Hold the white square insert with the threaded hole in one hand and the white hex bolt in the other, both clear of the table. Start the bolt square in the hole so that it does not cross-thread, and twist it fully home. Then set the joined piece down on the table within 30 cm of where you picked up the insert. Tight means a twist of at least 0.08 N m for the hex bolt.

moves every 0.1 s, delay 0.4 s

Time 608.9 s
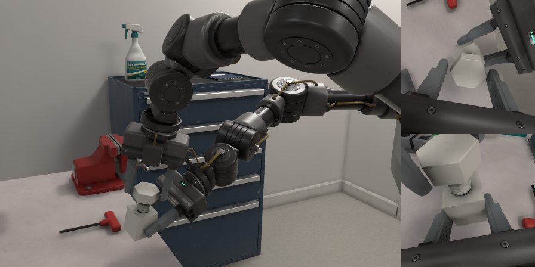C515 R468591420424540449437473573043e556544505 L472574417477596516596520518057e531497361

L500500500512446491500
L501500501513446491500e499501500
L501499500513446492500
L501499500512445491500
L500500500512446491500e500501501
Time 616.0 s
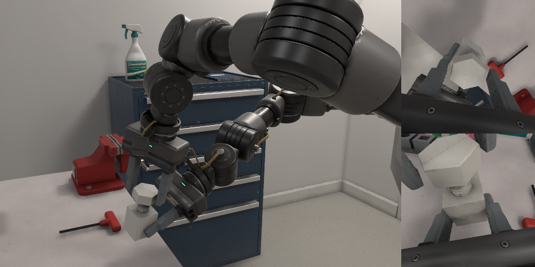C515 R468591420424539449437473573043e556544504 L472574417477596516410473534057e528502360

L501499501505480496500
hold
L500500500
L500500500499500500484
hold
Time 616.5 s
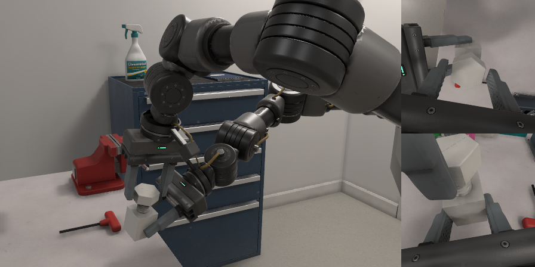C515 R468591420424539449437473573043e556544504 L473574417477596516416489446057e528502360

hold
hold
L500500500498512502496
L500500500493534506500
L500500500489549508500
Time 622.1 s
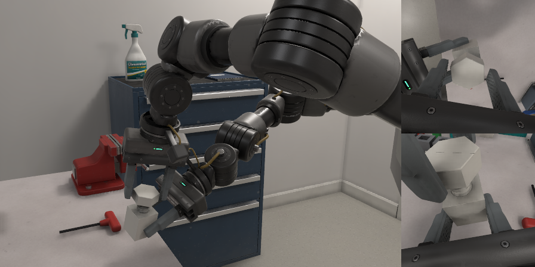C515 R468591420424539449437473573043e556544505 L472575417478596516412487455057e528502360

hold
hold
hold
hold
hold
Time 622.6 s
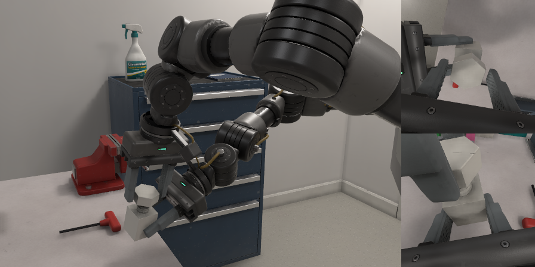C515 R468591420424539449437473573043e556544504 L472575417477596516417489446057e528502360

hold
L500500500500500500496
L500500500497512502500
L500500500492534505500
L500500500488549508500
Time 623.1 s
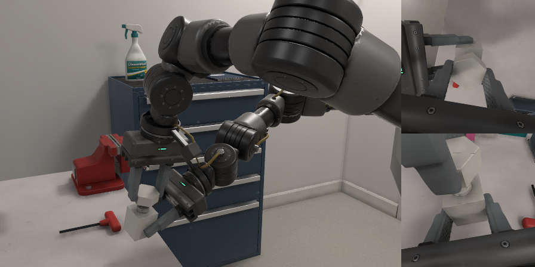C515 R468591420424539449437473573043e556544504 L472575418477596516417489446044e528502360

L501500500487553509500
L501500500487553509500
L500500500487554509500e503493503
L500500500487554509500
L500500500487554509500
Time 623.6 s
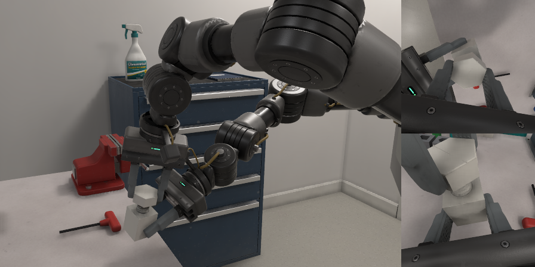C515 R468591420424539449437473573043e556544504 L472575418478596516403476507043e529499361

L500500500487554509500
L500500500487554509500e503495503
L500500500487554509500e501499500
L500500500487554509500e500501499
L500500500487555509500e500500499
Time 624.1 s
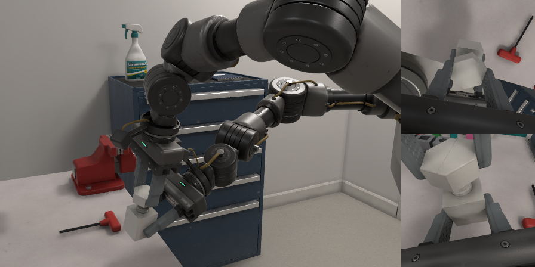C515 R468591420424539449437473573043e556544504 L472575418478596516451475583043e531495363

L500500500487555509500e500500499
L500500500488554509500e500500499
L500500500488554509500
L500500500487554509500e500500500
L500500501487554509500
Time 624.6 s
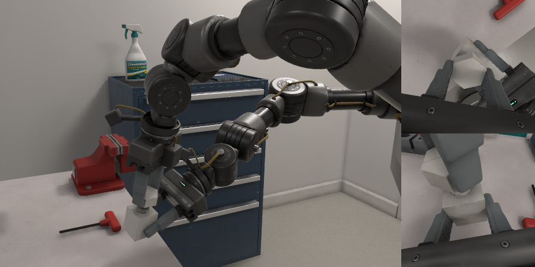C515 R468591420424539449437473573043e556544505 L472575418478596516558500582043e532494364

L500500500488554509500e499502499
L500500500488554509500e500501499
L500500500490542507500e500501499
L500500500495521504500
hold
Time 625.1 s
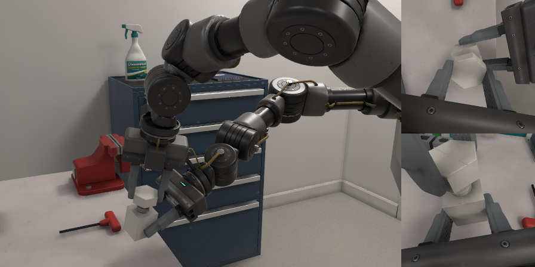C515 R468591420424539449437473573043e556544504 L472575418477596516597524493043e532493364

hold
L500500500500500500514
hold
hold
hold
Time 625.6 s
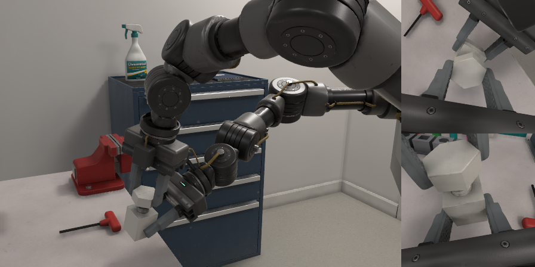C515 R468591420424540449437473573043e556544504 L472576418477596516585528455043e532493364

hold
hold
L501499500501496499500
L501499500505477496500
L500499500510457493500
L500500500512448492500e495511495
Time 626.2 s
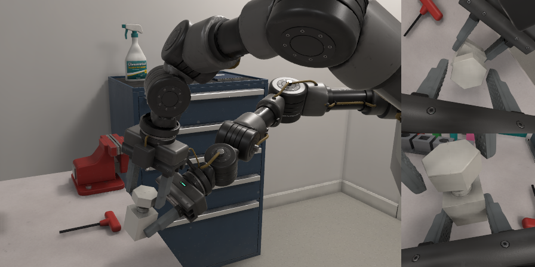C515 R468591420424539449437473573043e556544504 L472576418477596516585528455057e532493364

L500500501513446491500
L500500500513446491500
L500499500512446491500e496509496
L501500500512446491500
L500500500512446491500
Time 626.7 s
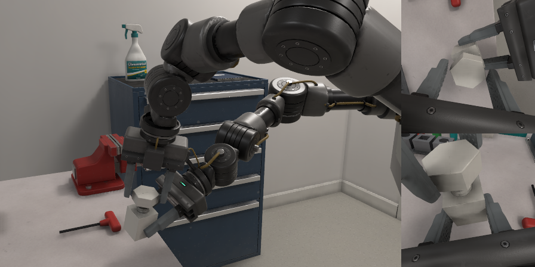C515 R468591420424539449437473573043e556544505 L472576418477596516594517528057e530497362

L500500500512446491500e496510497
L500500501513446492500
L500500500513446492500e499502499
L501499500513446491500
L501499501512446491500
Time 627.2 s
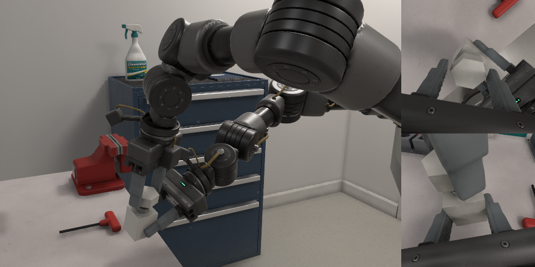C515 R468591420424539449437473573043e556544505 L472576418478596516536493593057e529501361

L500500501512446491500e500499502
L500500500513446491500
L501499500513447491500e501498500
L501500500513446491500
L500500501513446491500e500498501
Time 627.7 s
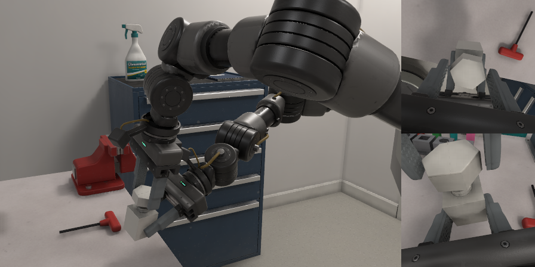C515 R468591420424539449437473573043e556544505 L472576418477596515432473568057e528503360

L500500500513446491500
L500499500512449492500
L501500500507468494500
hold
L500500500500498500500
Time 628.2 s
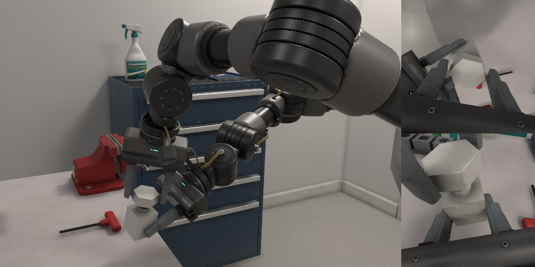C515 R468591420424539449437473573043e556543504 L472576418477596516405482473057e528503360

L500500500500500500484
hold
hold
hold
hold
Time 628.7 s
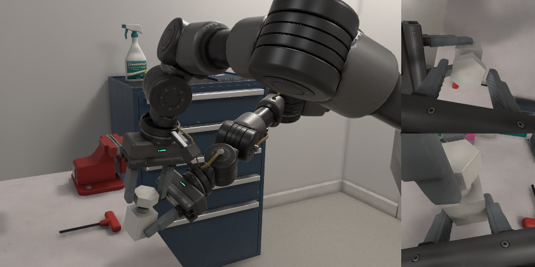C515 R468591420424539449437473573043e556544504 L472576418478596516417489446057e527503360

hold
hold
L500499500500500500496
L500499500499503501500
L500499500495522504500
L501500500490543507500
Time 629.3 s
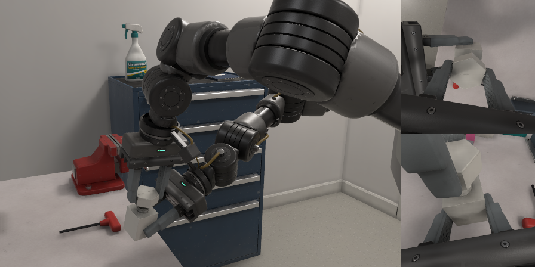C515 R468591420424539449437473573043e556544504 L472576418478596516416490446044e527503360

L500500500488553509500e504493502
L500499500487553509500
L500499500487554509500
L500499500487554509500e504492502
L501500500488554509500
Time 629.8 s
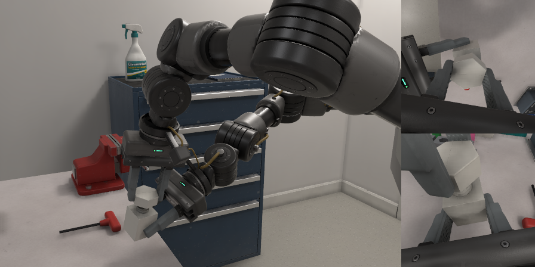C515 R468591420424540449437473573043e556544504 L472576418478596516403480487043e528501361

L500500500488554509500
L500500500487554509500
L500499500487554509500
L501499500487554509500e503494503
L501500500487554509500e500500499
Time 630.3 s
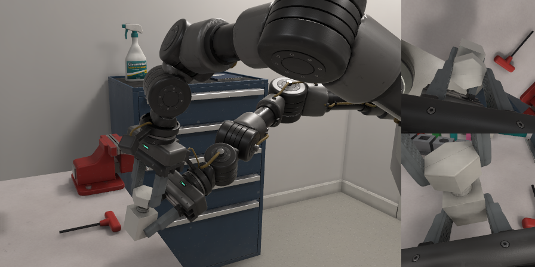C515 R468591420424540449437473573043e556544504 L472576418478596516443474578043e531496362

L500500500488554509500
L500500500487554509500e500500500
L500499500487555509500e499501500
L500500500487554509500e499502499
L500500500487554509500e500500500
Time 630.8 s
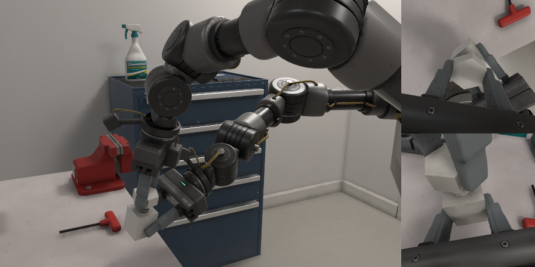C515 R468591420424539449437473573043e556544505 L472576418477596516539494592043e532493364

L500500500487554509500e499501500
L500500500487554509500e500499501
L500500500488550508500e499501500
L500500500492532505500
L500500500497512502500
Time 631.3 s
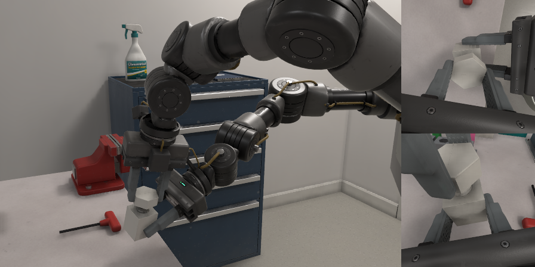C515 R468591420424539449437473573043e556544505 L472576418477596516597521514043e532494364

hold
L501499500
L501499500500500500514
hold
hold
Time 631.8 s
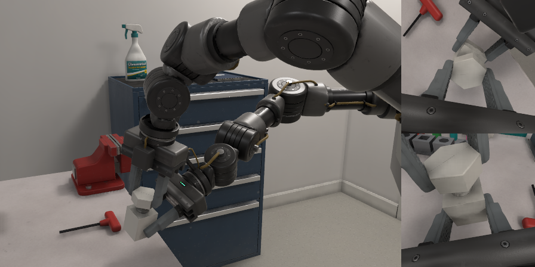C515 R468591420424540449437473573043e556544504 L472576418478596516585527455043e531494364

hold
L500500500500496500500
L500500500505477496500
L500500500510457493500e496509496
L500500500512448491500
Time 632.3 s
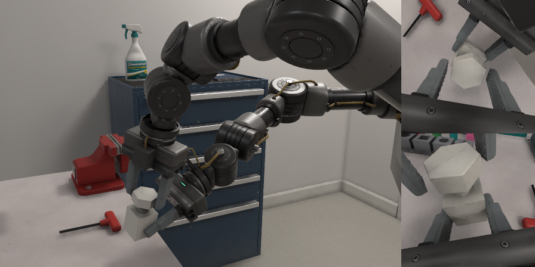C515 R468591420424539449437473573043e556544504 L472576418478596516585527455057e532494363

L500500500513446491500
L500499500513446491500e495510495
L501500500512446491500
L500500500512446491500
L500500500512446492500e496510497
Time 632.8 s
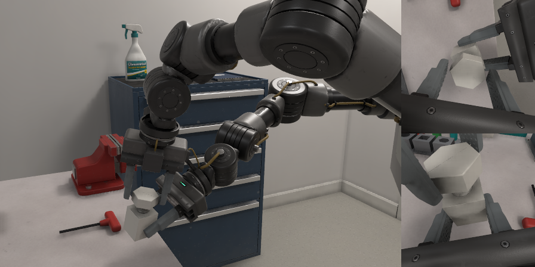C515 R468591420424539449437473573043e556544505 L472576418478596516594517528057e530497362

L501500500513445491500
L500500500513446491500
L500499500513446491500
L501499501512446491500
L501500501512446491500e501496502
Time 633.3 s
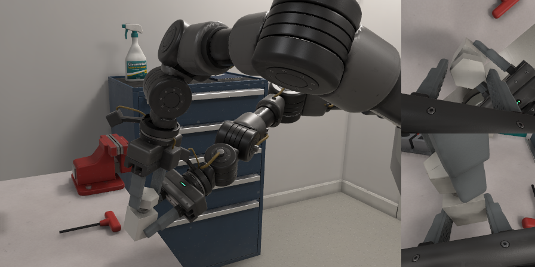C515 R468591420424539449437473573043e556544504 L472576418477596516537494593057e528501361

L500500500512446491500
L500499500512447491500e501498501
L500500500513446491500
L500500500513446491500e500501499
L501500500513446491500e501497500
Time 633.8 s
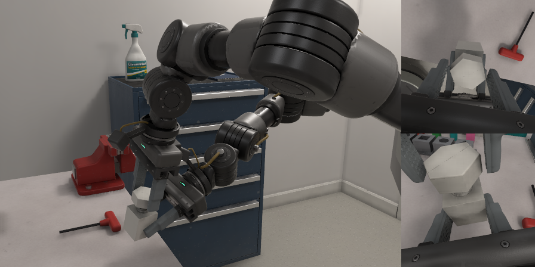C515 R468591420424539449437473573043e556544504 L472576418477596515440474575057e527503360

L501500501512446491500
L501499501511450492500e501498501
L500500500507468495500
L500499500503488498500
hold
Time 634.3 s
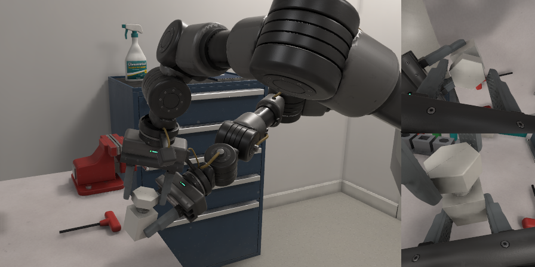C515 R468591420424539449437473573043e556544504 L472576418478596516404481482057e527503360

L500500500500500500484
L500500500
hold
hold
L501499500499504501496
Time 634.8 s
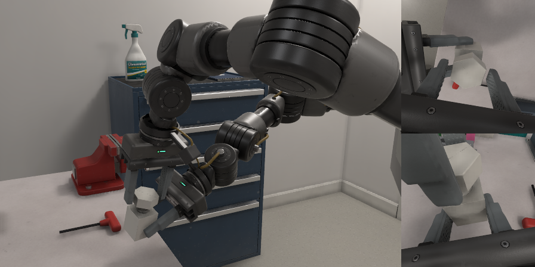C515 R468591420424539449437473573043e556544504 L472576418478596516417490446057e528503360

L501500500495523504500
L500500500490543507500
L500500500488552509500
L500499500487553509500
L500500500487554509500
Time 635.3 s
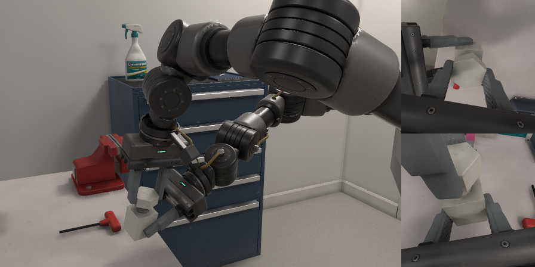C515 R468591420423539449437473573043e556544504 L472576418478596516414488451044e528503360

L500500500487555509500
L501500500487554509500e504492503
L501499500487554509500
L500500500487554509500e503494504
L500500500487554509500e501498501
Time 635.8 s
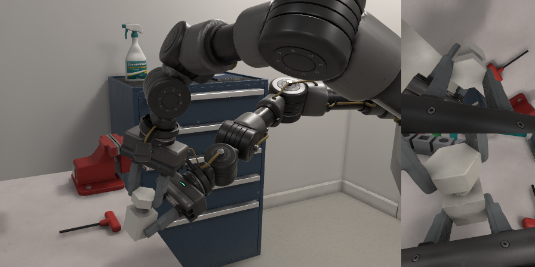C515 R468591420424540449437473573043e556544504 L472577418478596516421473555044e530496363

L500500500487553509500e500499500
L500500500487554509500e500500500
L500500500487554509500e500500501
L500500500487554509500e500501500
L500499500487555509500e500500501
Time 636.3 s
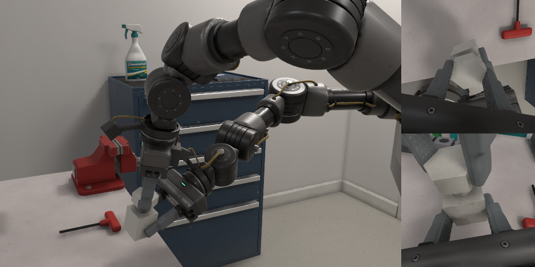C515 R468591420424539449437473573043e556544505 L472577418477596516510486599044e531494364

L500500500487554509500e499501500
L500500500487554509500e500499501
L500500500487554509500e500500500
L500500500487554509500e500500501
L500500500488550508500e499501500
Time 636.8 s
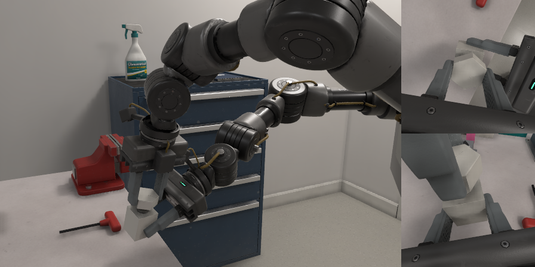C515 R468591420424539449437473573043e556544505 L472577418477596516589514543044e531494364

L500500500492531505500
L500500500497512502500
hold
hold
L501499500500499500514
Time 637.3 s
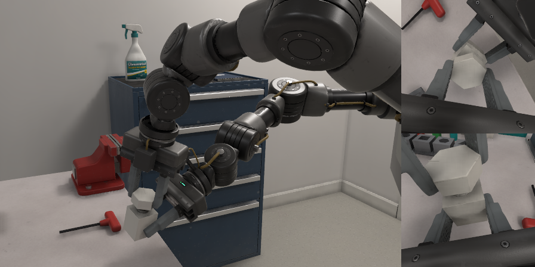C515 R468591420424539449437473573043e556544504 L472577418478596516587527459044e531494364

hold
hold
hold
L500500500501497500500
L500500500505478497500
L500500500510457493500e496509496
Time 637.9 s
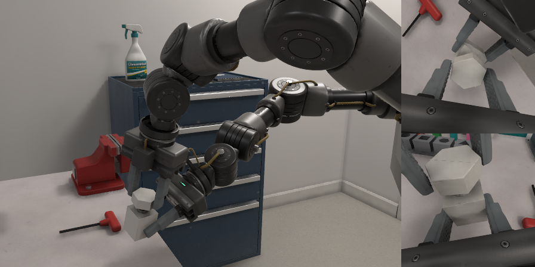C515 R468591420424539449437473573043e556544505 L472577418478596516585527456056e531494364

L500500500512448491500
L500500500512446491500
L500499500513446491500e495511495
L501500500513445491500
L500500500512446491500
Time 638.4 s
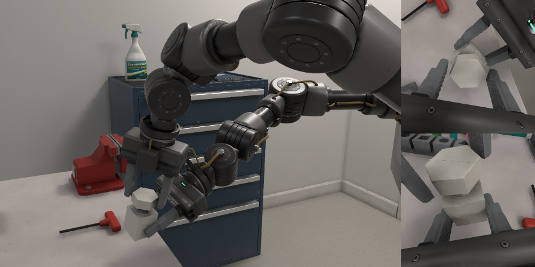C515 R468591420424539449437473573043e556544504 L472577418477596516597524497057e530497363

L500500500512446491500e495509498
L500500501513446491500
L500500500513445491500
L501500500512446491500e500501500
L501500500512446491500
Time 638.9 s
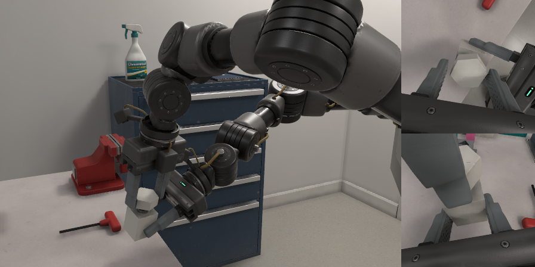C515 R468591420424539449437473573043e556544505 L472577418478596516563502578057e528501361

L501499501512446491500e501499501
L500499500513446491500
L500500500513446492500e500499500
L500500500512446491500
L501500501512446491500
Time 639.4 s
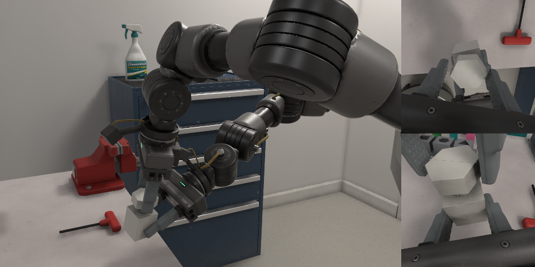C515 R468591420424539449437473573043e556544504 L472577418478596516457476587057e527503360

L501500501513446491500e501498501
L500500500513446491500
L500499500512449492500
L501499500507469495500
L500500500503489498500
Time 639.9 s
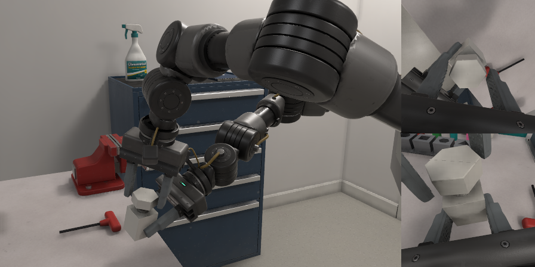C515 R468591420424539449437473573043e556544504 L472577418477596515404475513057e527504360

L500500500
L500500500500500500484
hold
hold
hold
